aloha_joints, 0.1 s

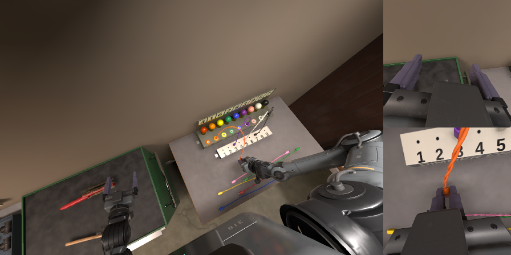R joints 12 70 -98 105 22 -33 78, 184 -369 95, 37 2 -93, 5 -100 0, 13. L joints -50 6 6 137 -10 -20 -3, 351 246 365, 91 -12 -40, -21 -96 -18, 94. Torso joints 696. Base. Head -25 68. Camera 211 -24 1003, 33 -16 -93, -42 -91 0
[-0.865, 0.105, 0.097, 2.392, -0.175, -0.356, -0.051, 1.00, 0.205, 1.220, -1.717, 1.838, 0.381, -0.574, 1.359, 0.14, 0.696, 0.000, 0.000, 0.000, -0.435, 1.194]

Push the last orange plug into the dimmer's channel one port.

[-0.864, 0.106, 0.098, 2.394, -0.175, -0.357, -0.049, 1.00, 0.157, 1.113, -1.717, 1.794, 0.631, -0.619, 1.268, 0.00, 0.695, 0.000, 0.000, 0.000, -0.433, 1.194]
